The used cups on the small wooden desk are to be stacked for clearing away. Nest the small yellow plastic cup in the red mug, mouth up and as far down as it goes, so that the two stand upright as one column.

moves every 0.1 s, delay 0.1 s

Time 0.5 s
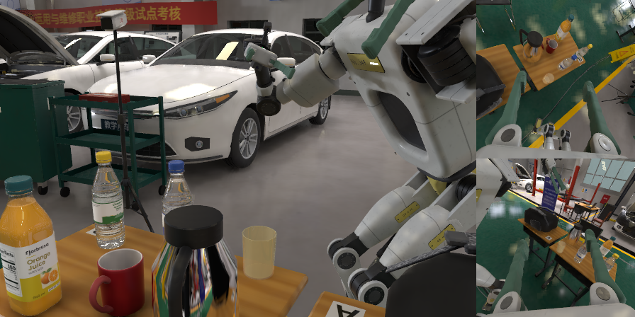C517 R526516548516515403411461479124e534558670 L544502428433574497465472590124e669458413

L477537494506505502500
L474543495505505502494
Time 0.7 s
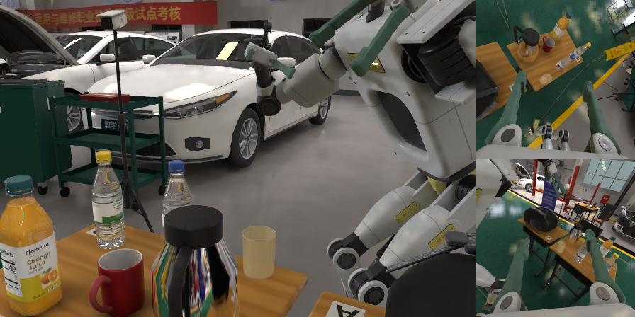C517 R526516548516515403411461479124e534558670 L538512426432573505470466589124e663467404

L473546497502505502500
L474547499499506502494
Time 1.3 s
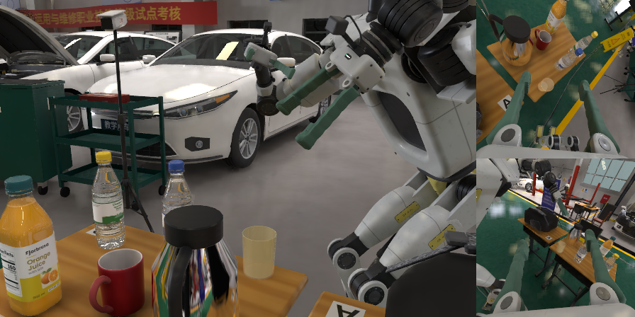C517 R526516548516515403411461479124e534558670 L523541427431572510482469593107e648480391

L483546515488504502500
L484543515488504502500
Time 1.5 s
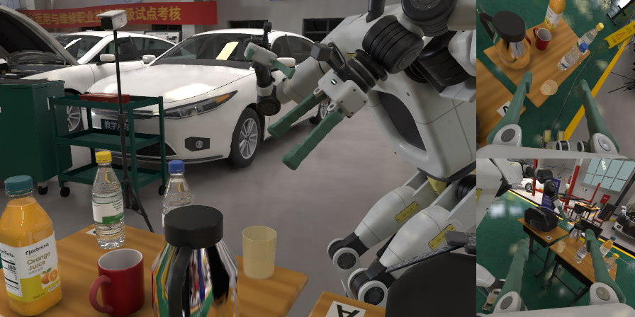C517 R526516548516515403411461479124e534558670 L518554431430571506487479597101e634491386

L485543516488504501495
L486544516488504501500
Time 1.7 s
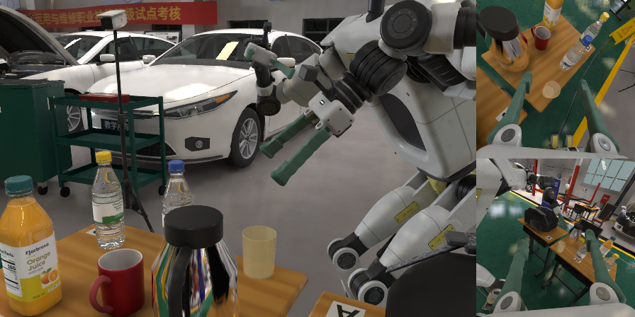C517 R526516548516516403411461479124e534558670 L515563434430571502491488599096e624504383

L487542515490504502494
L490537511493503501500
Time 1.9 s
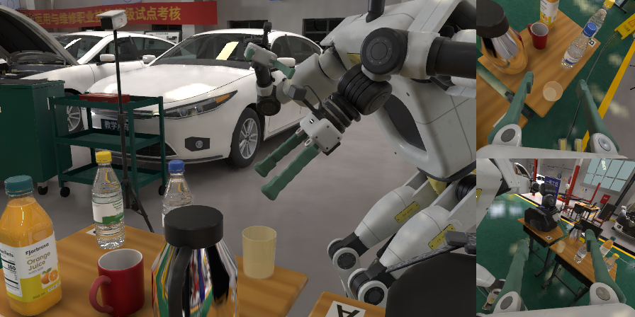C517 R526516548516516403411461479124e534558670 L512573437429570499494495600091e617517384

L494529507495501501500
L497520504
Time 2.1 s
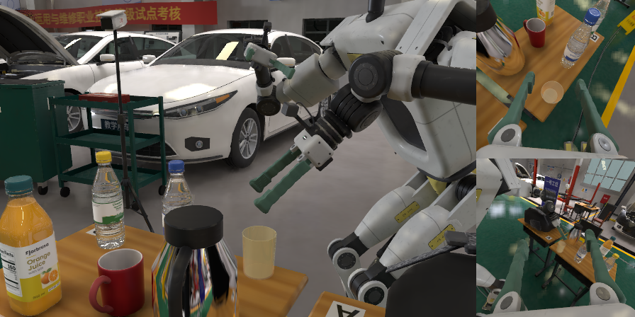C517 R526516548516515403411461479124e534558670 L510578439429570498495498600090e615521384

L499513501499501500500
hold
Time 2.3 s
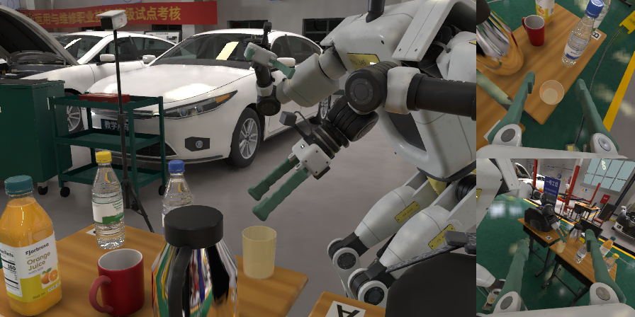C517 R526516548516515403411461479124e534558670 L510582440428570497495500600090e614525385

hold
hold
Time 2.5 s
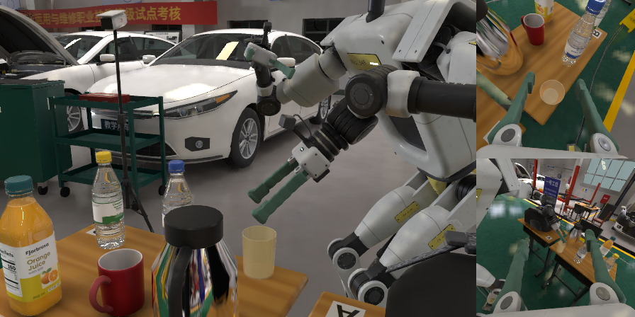C517 R526516548516515403411461479124e534558670 L510583439428570497496500600090e614525385

hold
L501505500
L502511500
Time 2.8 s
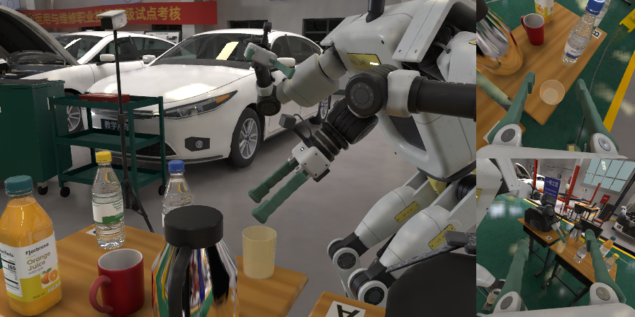C517 R526516548516515403411461479124e534558670 L510583439428570497496500600090e615525385

L502519500
L501524500
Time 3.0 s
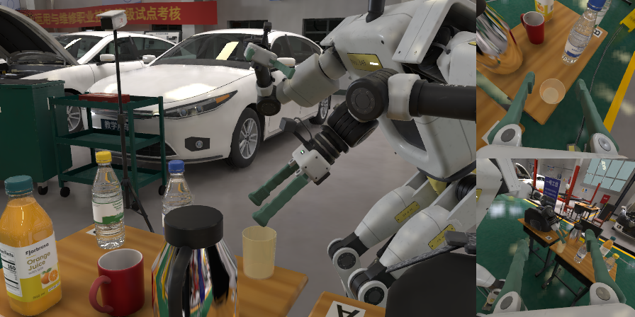C517 R526516548516515403411461479124e534558670 L510585439428570497496500600090e616525385

L500523500
L499520500
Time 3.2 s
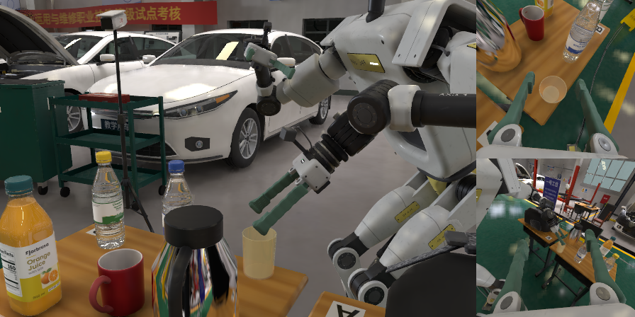C517 R526516548516515403411461479124e534558670 L510592439429570497496500600090e617527385

L498514500
L498509500
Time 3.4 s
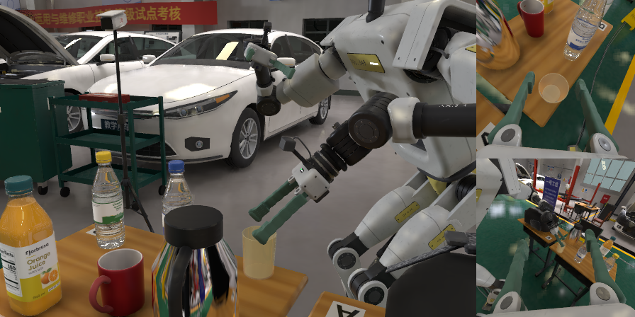C517 R526516548516515403411461479124e534558670 L510596439429570497496500600090e618528385

hold
hold
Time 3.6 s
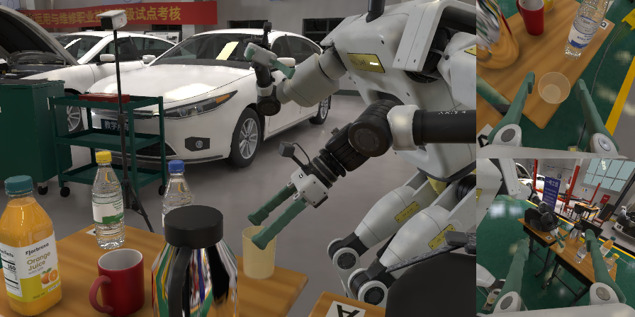C517 R526516548516515403411461479124e534558670 L510597439428570497496500600090e618529385

hold
L500500500500500500475
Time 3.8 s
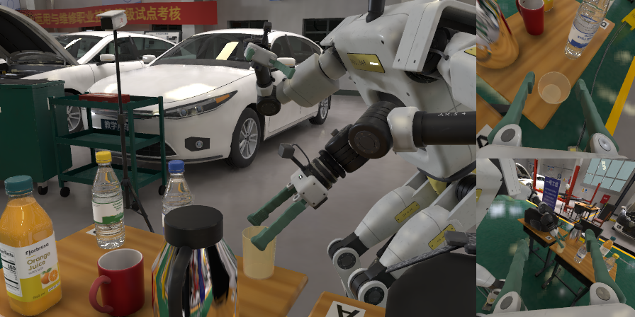C517 R526516548516515403411461479124e534558670 L510597439428570497496500600090e618529385

hold
hold
hold
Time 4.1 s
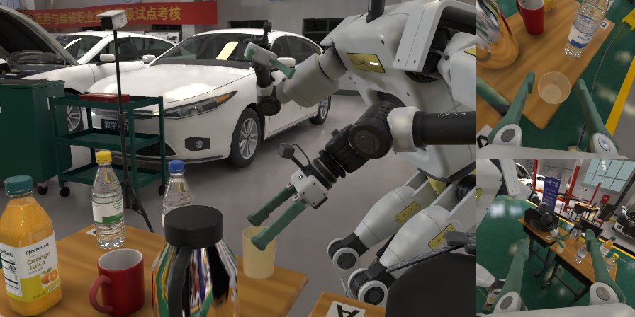C517 R526516548516515403411461479124e534558670 L510597439428570497496500600083e618529385

hold
hold
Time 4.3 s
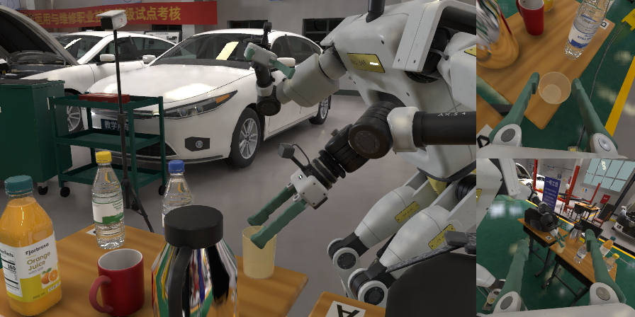C517 R526516548516515403411461479124e534558670 L510597439428570497496500600070e618529385

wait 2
L500495500
L499488500
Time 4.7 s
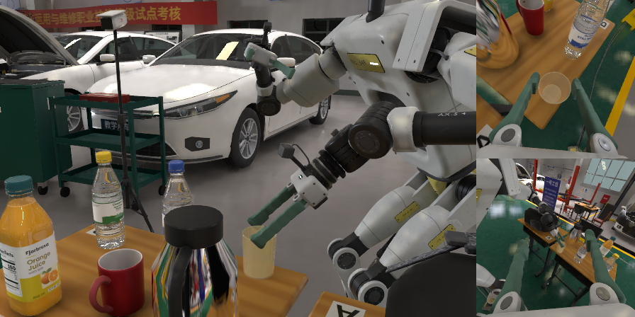C517 R526516548516515403411461479124e534558670 L510597439428570497496500600070e618529385

L495479498
L491472496500499500500
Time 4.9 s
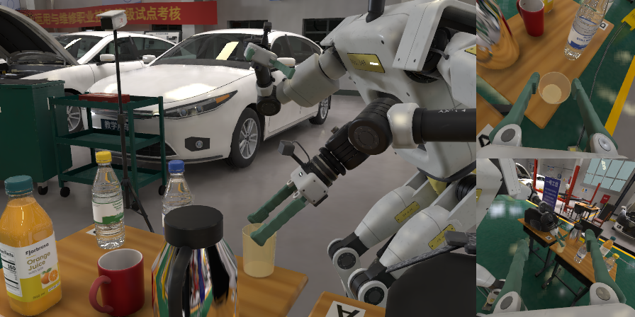C517 R526516548516515403411461479124e534558670 L509595439428570497496500600070e618528385

L482469491500497500500e479503502
L472469486500494500500e467512506
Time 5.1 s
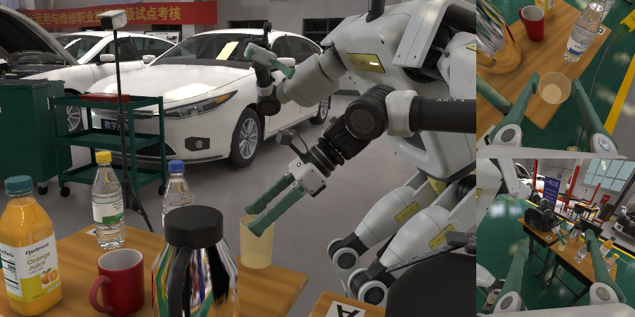C517 R526516548516515403411461479124e534558670 L507587438428569497495500600070e613528385

L463474482500490499500
L459479480500487500500
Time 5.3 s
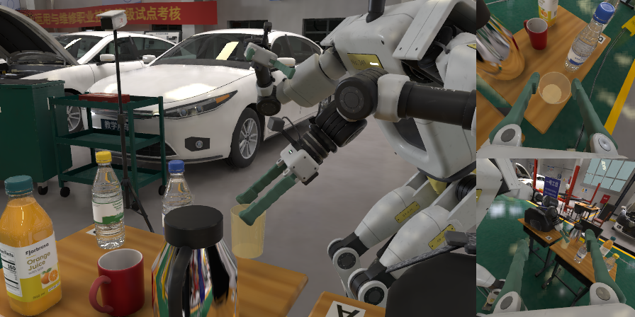C517 R526516548516515403411461479124e534558670 L500580435428569493490499599070e604532387

L463485483499487500500
L471490487499488500500e457508516
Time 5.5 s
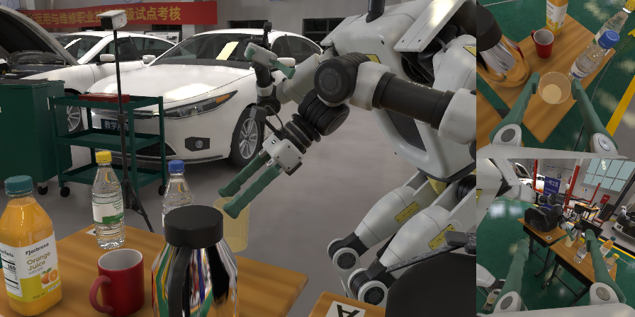C517 R526516548516515403411461479124e534558670 L493577431429570488483499599070e598534389

L475493488499489500500e465492511
L475493488499489500500e469479506
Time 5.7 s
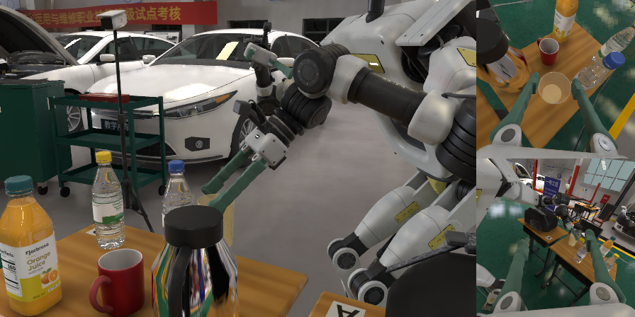C517 R526516548516515403411461479124e534558670 L485574427431570480472500596070e585534393

L474493488500489500500e470474506
L474493488500489500500e472474506
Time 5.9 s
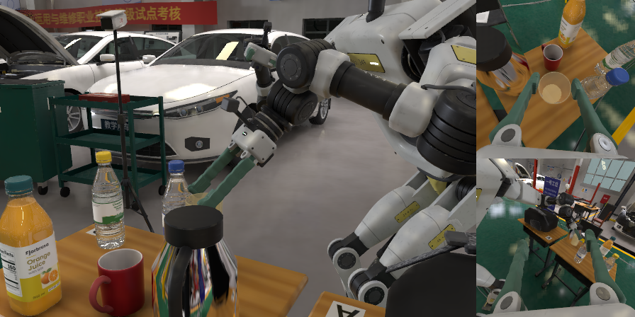C517 R526516548516515403411461479124e534558670 L481573425432570476466500594070e582532394

L471492486500489500500e470474511
L464489482500487500500e465475517
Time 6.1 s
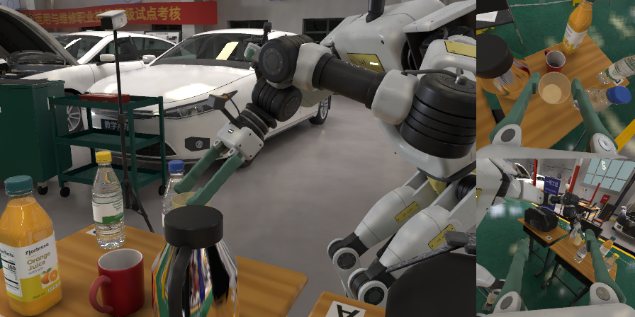C517 R526516548516515403411461479124e534558670 L475572423435570470459500591070e575526396

L458489480500486500500e462475522
L457490480499488500500e467474520
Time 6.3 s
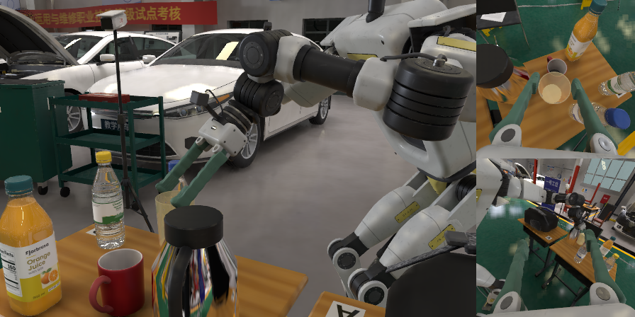C517 R526516548516515403411461479124e534558670 L467570418438570464450500587070e568520399

L460493482499492501500e474477519
L467498485500496501500e483488514
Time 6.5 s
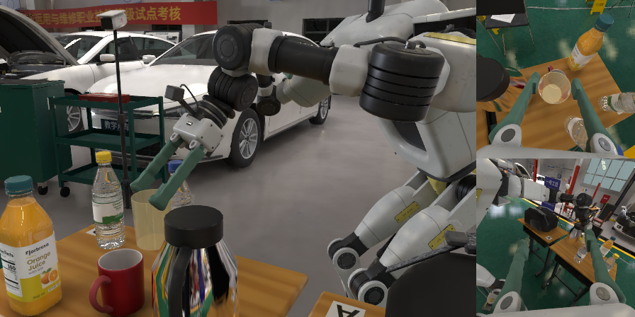C517 R526516548516515403411461479124e534558670 L456567413443570457440501580070e557512406

L476504489500499501500
L486508495500500501500
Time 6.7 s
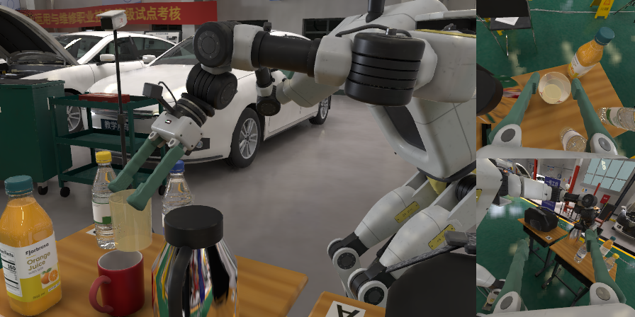C517 R526516548516515403411461479124e534558670 L450567410444570456438501579070e556511407

L494509499
L499506500
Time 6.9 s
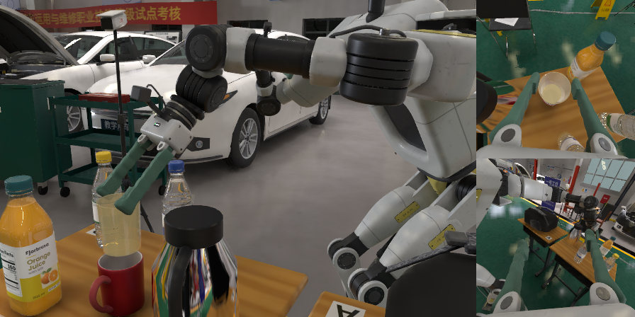C517 R526516548516515403411461479124e534558670 L447568408444570455438500579070e554512408

hold
hold
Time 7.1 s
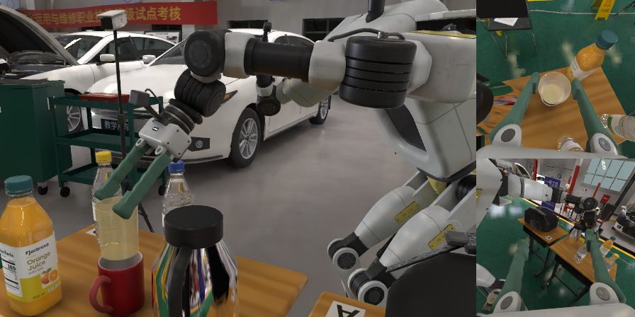C517 R526516548516515403411461479124e534558670 L446570408443569455438500579070e555513408

hold
L499505501
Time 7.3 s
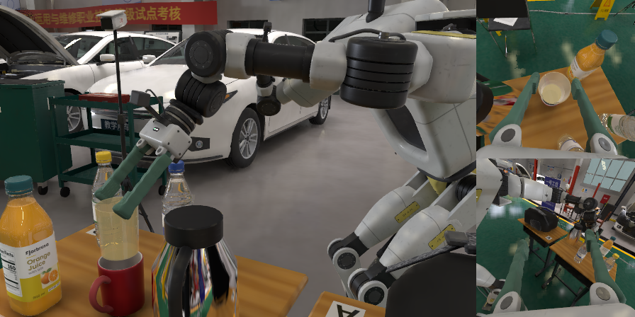C517 R526516548516515403411461479124e534558670 L446569408443569456438500579070e555513408

L499509501
L500512501
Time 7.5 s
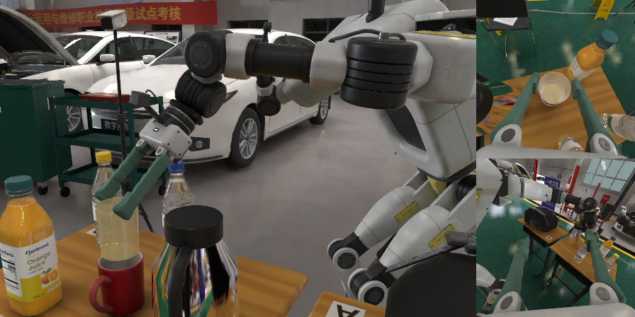C517 R526516548516515403411461479124e534558670 L446570409443569456438500579070e555513408

L500514500
L500516500
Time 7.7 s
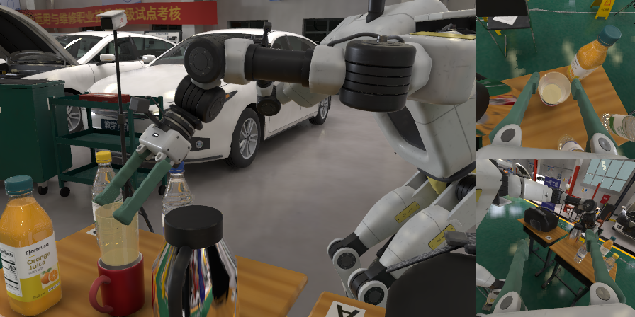C517 R526516548516515403411461479124e534558670 L446573409444570456438500579070e555514408

L500518500
L500520500
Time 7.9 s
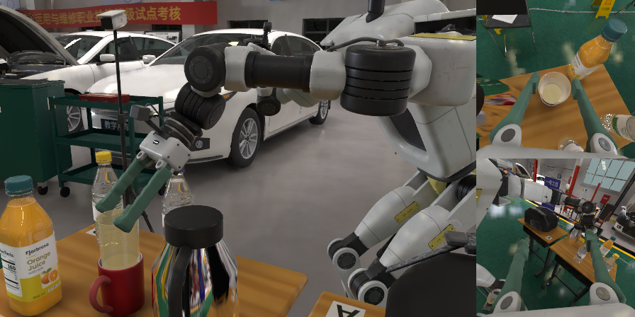C517 R526516548516515403411461479124e534558670 L446576409443570456438500579070e555516408

L500521500
L500521500
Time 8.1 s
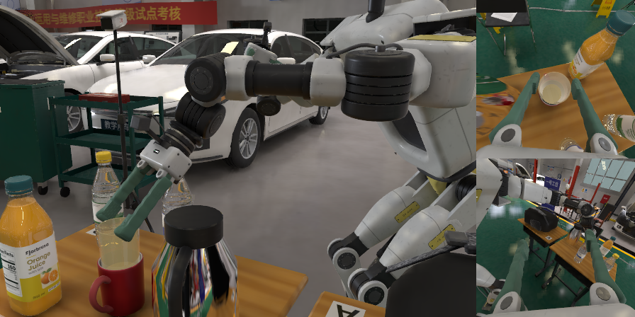C517 R526516548516515403411461479124e534558670 L446582409444569456438500579070e555519408

L500519500
L500516500
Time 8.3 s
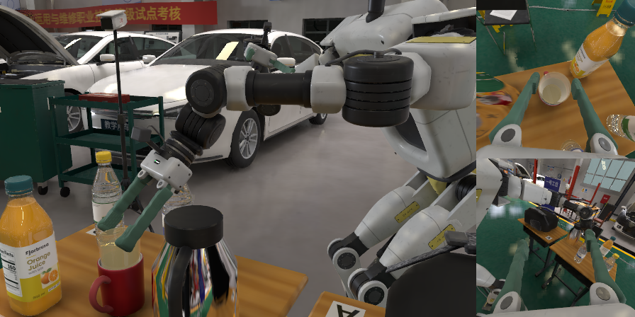C517 R526516548516515403411461479124e534558670 L446587409444569455438500579070e555521409

L501513500
L500509500
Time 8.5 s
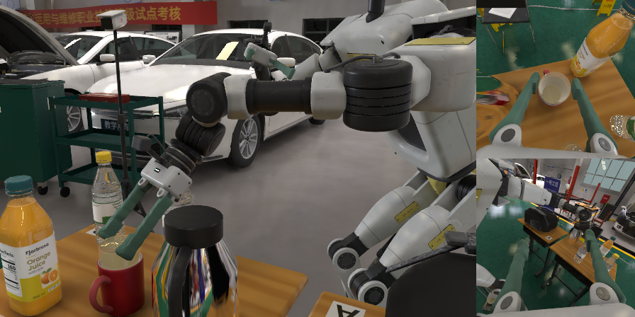C517 R526516548516515403411461479124e534558670 L446590409443569456438500579070e556522409

L501507500
hold
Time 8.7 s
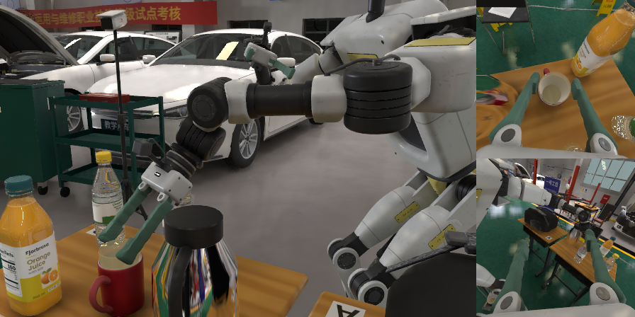C517 R526516548516515403411461479124e534558670 L446590409443569455438500579070e556523409

hold
L500505500501500499516
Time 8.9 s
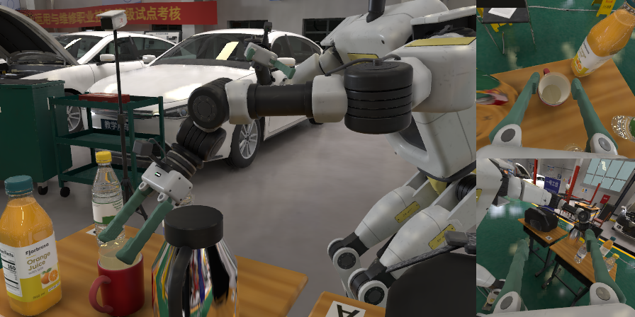C517 R526516548516515403411461479124e534558670 L446590409443569455438500579070e556523409

L500502500
hold
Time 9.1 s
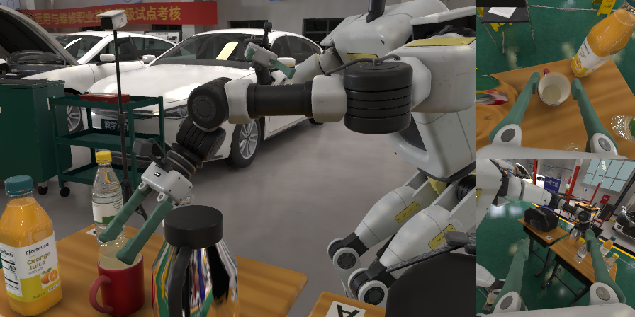C517 R526516548516515403411461479124e534558670 L446591409444570456438500579074e556523409

L500499500500500500500
L502492501
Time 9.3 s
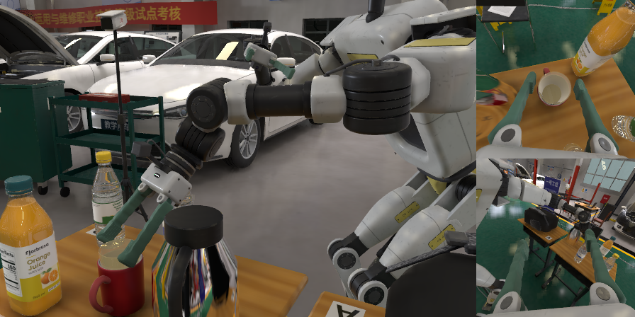C517 R526516548516515403411461479124e534558670 L446591409444570456438500579086e556523409

L504483503
L508472507
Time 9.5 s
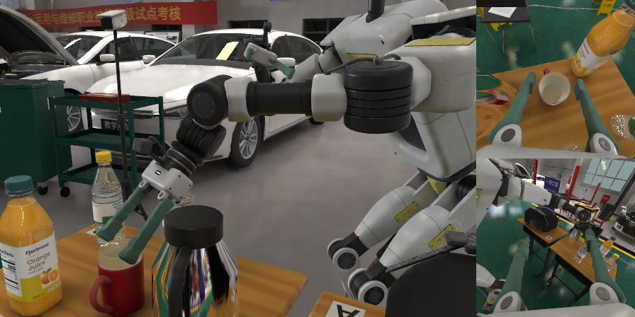C517 R526516548516515403411461479124e534558670 L447589409443570456438500579086e556522409

L514463511e501482496
L519459514e500478497
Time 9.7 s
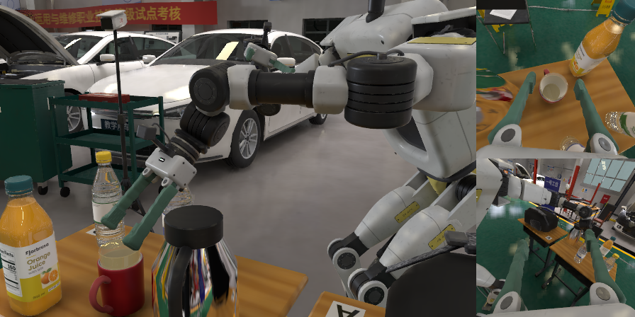C517 R526516548516515403411461479124e534558670 L450580412443569456439500579086e556518407

L521460516e499473498
L517469513e498471500
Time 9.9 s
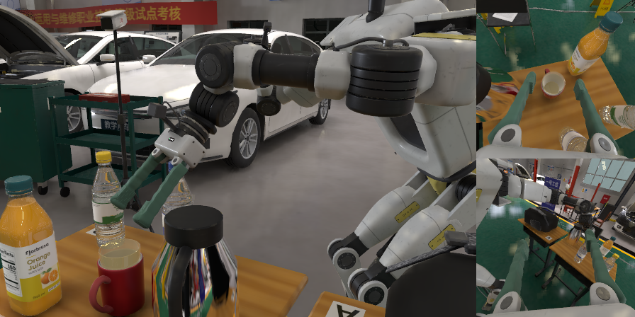C517 R526516548516515403411461479124e534558670 L453573414443569456439499579086e557515407

L511481508e497477502
L505492504e497487503
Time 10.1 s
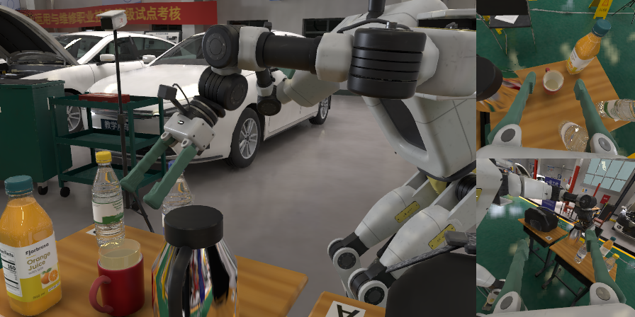C517 R526516548516515403411461479124e534558670 L457566417443569456439500579086e556507406

L502498501
L500499500
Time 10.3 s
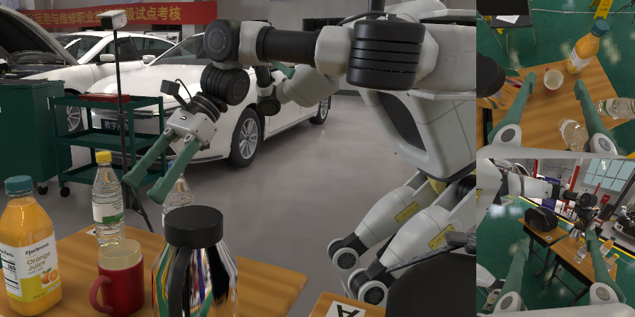C517 R526516548516515403411461479124e534558670 L457565417443569456438500579086e556506407

hold
hold
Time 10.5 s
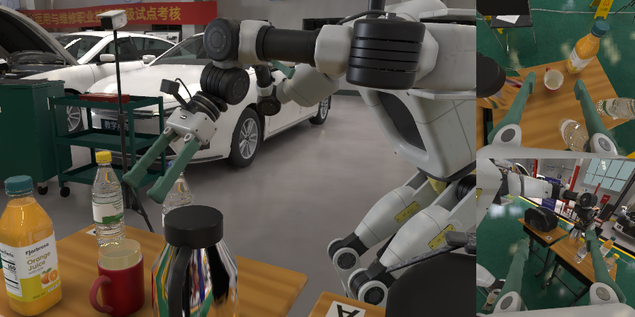C517 R526516548516515403411461479124e534558670 L457566417443570456438500579086e556506407

hold
hold
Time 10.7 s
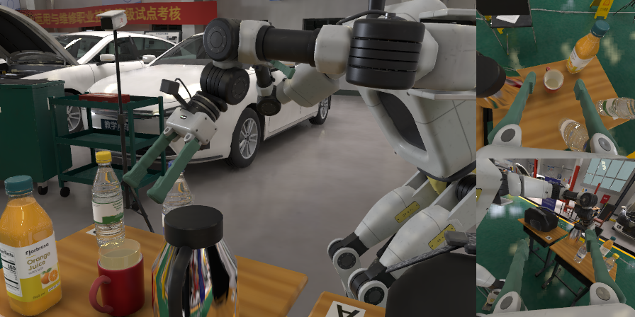C517 R526516548516515403411461479124e534558670 L457566418444570456438500579086e556506407

hold
hold
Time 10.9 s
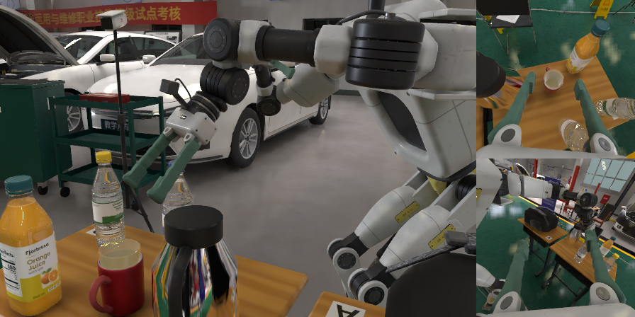C517 R526516548516515403411461479124e534558670 L457566417444570456438500579086e556506407

hold
hold
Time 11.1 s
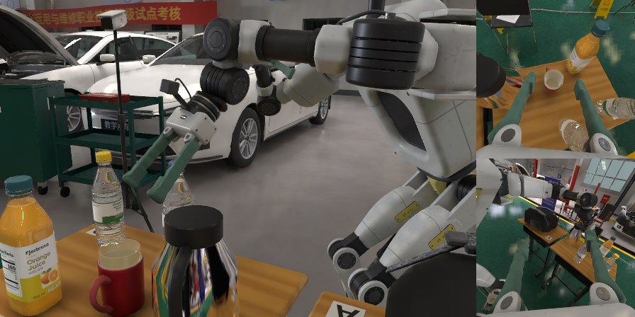C517 R526516548516515403411461479124e534558670 L457566417444570456438500579086e556506407

done
